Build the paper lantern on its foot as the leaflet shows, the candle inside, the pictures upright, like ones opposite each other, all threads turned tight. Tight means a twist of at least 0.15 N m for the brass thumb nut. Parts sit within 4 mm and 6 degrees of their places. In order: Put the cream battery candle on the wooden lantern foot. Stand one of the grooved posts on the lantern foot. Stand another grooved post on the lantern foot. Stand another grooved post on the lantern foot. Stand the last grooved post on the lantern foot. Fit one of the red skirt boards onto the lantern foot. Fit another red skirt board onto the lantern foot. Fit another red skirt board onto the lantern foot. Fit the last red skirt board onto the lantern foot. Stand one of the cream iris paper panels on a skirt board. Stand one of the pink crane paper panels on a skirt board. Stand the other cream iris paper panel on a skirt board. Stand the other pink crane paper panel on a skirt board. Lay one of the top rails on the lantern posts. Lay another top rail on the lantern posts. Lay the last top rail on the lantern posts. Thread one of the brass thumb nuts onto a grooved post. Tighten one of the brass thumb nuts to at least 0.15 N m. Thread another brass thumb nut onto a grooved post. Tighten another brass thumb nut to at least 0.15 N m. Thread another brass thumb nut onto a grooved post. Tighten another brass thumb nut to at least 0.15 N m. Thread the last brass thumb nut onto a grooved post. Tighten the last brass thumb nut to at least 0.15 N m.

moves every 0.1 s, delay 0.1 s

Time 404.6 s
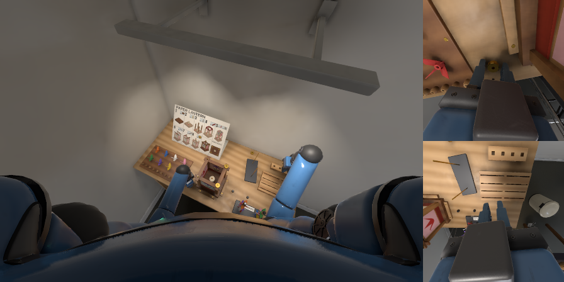C558 R598681318506599509598496478018e556654250 L461743318500600500561500421036e446654245

hold
L500500500500500499464
hold
hold
hold
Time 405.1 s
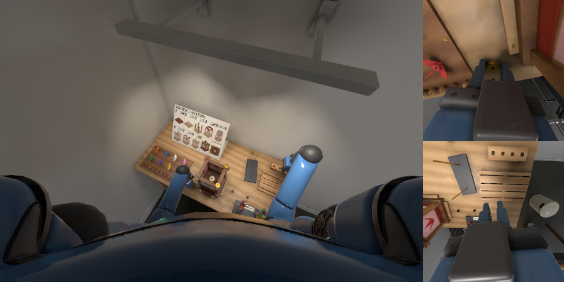C558 R598681318506599509598496478018e556654250 L461743318501600500561499421034e446654245

hold
hold
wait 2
L500488500
L500475500
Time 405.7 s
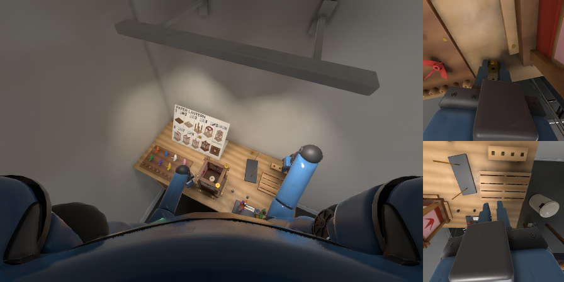C558 R598681318506599509598496478018e556654250 L461742318501600500561499421025e445654244

L500462500
L499453499
L499448500
L500447500500499500500
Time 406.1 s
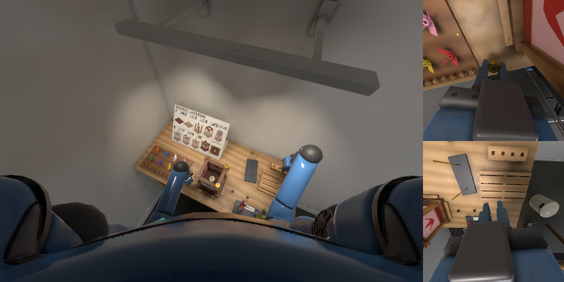C558 R598681318506599509598496478018e556654250 L461724318501600500561500421025e444654240

L503448502500495500500
L506452504499490501500
L508461506499485500500
L510469508499482500500
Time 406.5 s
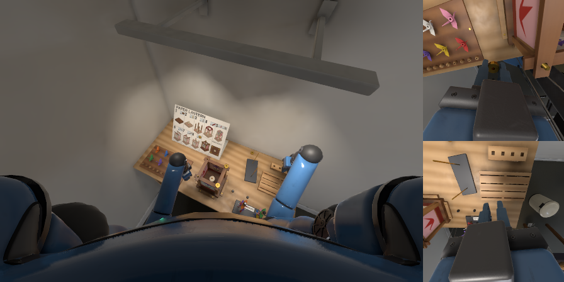C558 R598681318506599509598496478018e556654250 L463702319500600501569500428025e445654242

L510476508499481500500
L510480508500481500500
L510486508500482500500
L510491507500482500500
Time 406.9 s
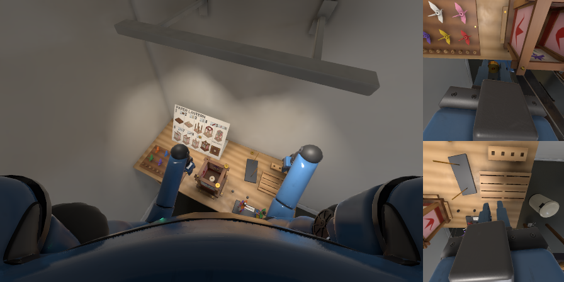C558 R598681318506599509598496478018e556654250 L467692322500600500587500450025e447654248

L510494508500481500500
L510495508500481499500
L510495507500482499500
L510495507500482500500
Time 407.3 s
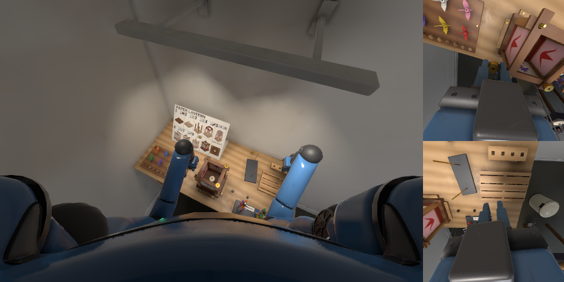C558 R598681318506599509598496478018e556654250 L472690326501600500597500477025e448654253

L510494507500482500500
L510494508501482499500
L510495507501482499500
L510495507501481499500
